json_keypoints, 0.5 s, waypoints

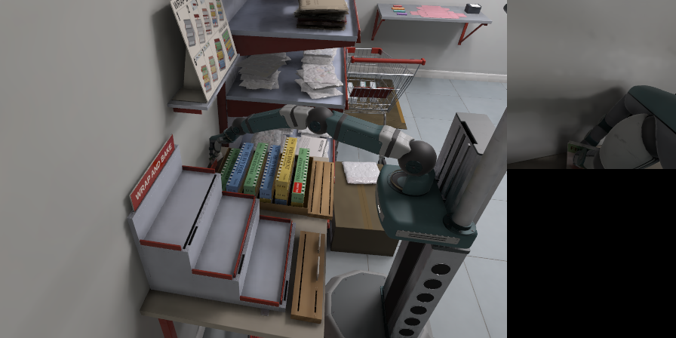R 838 -236 903, 23 23 -95, 74 -67 2, 0, tips 16 39 124, 17 53 126, 7 45 63. Base. Camera 407 986 1845, 15 -77 -62, -98 -19 -1
{"arm": {"points": [810.5, -264.1, 1016.7, 830.6, -229.6, 903.1, 845.5, -243.0, 903.4], "thumb": [15.9, 39.3, 124.1], "index": [17.2, 52.9, 126.0], "middle": [6.6, 45.4, 63.2]}, "base": [0.0, 0.0, 0.000]}

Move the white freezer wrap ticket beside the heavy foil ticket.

{"arm": {"points": [808.0, -241.3, 1022.6, 812.9, -221.9, 903.8, 830.3, -231.7, 904.6], "thumb": [19.3, 50.2, 120.3], "index": [18.5, 41.8, 121.8], "middle": [6.6, 45.4, 63.1]}}
